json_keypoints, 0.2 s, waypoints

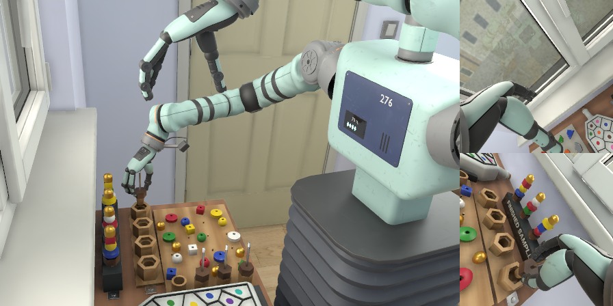R 461 -369 98, -1 0 -100, 92 40 -1, 25, tips 13 20 105, 20 57 105, 6 57 105. L 482 83 530, 0 0 -100, -100 0 0, 81, tips 13 10 103, 18 -89 104, 3 -90 105. Base. Camera 637 590 705, -36 -82 -45, -93 37 8
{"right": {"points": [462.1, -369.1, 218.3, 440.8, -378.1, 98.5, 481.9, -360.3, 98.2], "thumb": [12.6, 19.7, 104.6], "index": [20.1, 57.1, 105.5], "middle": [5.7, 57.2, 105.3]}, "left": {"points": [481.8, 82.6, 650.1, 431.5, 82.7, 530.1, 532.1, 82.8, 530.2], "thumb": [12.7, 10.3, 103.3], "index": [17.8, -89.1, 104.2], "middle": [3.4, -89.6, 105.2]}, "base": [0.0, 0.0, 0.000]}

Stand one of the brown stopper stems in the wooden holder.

{"right": {"points": [461.7, -369.0, 214.4, 447.8, -375.4, 94.5, 475.3, -363.8, 94.4], "thumb": [13.1, 28.8, 102.7], "index": [19.0, 53.1, 104.5], "middle": [5.3, 53.1, 104.3]}, "left": {"points": [481.7, 82.4, 650.2, 431.5, 82.5, 530.1, 532.1, 82.6, 530.2]}, "base": [-0.1, 0.0, 0.000]}
